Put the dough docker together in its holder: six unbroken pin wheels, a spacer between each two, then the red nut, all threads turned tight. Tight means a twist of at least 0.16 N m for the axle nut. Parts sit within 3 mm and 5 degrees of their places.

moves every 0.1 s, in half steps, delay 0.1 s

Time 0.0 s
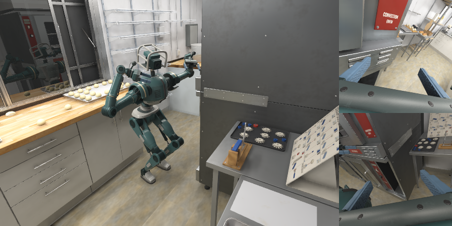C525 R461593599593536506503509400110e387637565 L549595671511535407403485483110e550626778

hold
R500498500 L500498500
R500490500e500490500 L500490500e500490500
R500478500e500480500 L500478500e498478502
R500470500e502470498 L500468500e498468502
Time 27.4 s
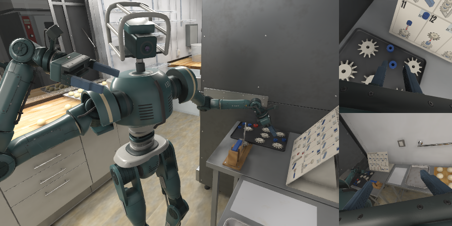C525 R458536375593536493489509401110e379580351 L650662500554581479464500407035e550621537

L504500499
hold
hold
L500518498
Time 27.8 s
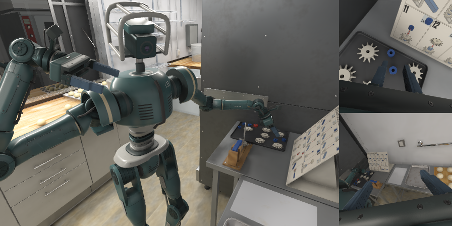C525 R457536375593536493489509401110e379580351 L653662500555581480466500406035e552621535

L502534500
L502536500
L500526500
L500524500
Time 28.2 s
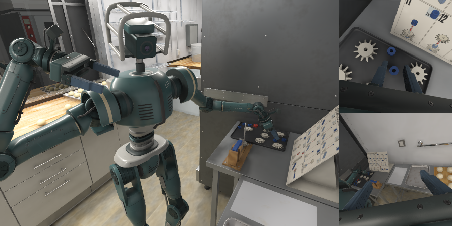C525 R458536375593536493489509401110e379580351 L653668500555581480466500406035e552622534

L500520500
L500512500
L500504500
hold
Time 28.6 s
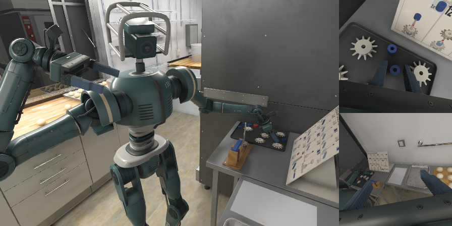C525 R457536375593536493489509401110e379580351 L653671500555581480466500406035e551623533

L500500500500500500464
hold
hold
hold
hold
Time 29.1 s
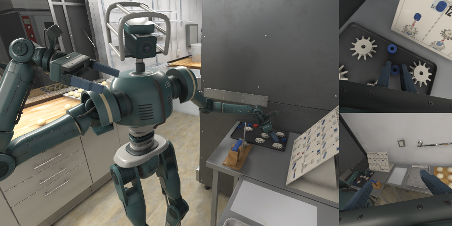C525 R457536375593536493489509401110e379580351 L653671500555581480466500406021e551623533

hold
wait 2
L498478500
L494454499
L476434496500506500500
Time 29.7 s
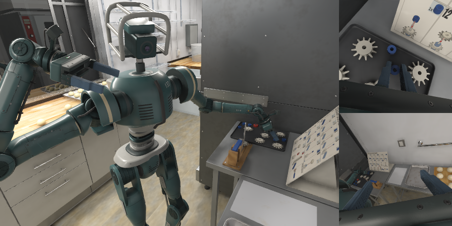C525 R458536375593536493489509401110e379580351 L653668500555581480466500406020e551623533

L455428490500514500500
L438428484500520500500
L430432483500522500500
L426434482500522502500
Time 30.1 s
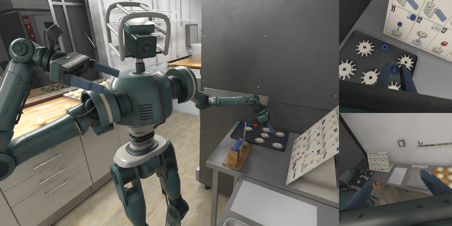C525 R457536375593536493489509401110e379580351 L643653497553581475456501410021e547619540

L424436482500522502500
L424434482500524500500
L424436484500524500500
L422438483500524502500
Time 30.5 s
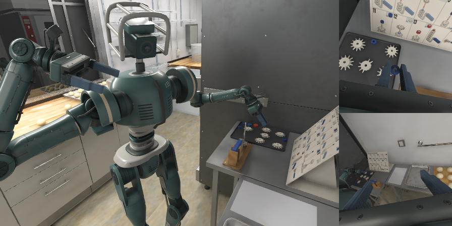C525 R457536375593536493489509401110e379580351 L627639494549581466442501418020e539618546

L420444481500524502500
L416458480500522502500
L414474482500522500500
L430490485500518500500
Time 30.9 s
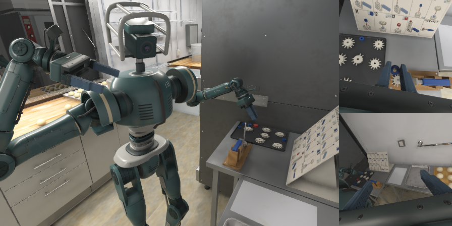C525 R458536375593536493489509401110e379580351 L609628490542581459430500429020e532617549

L451500489500512502500
L475508493500506502500
L488512498
L496512499
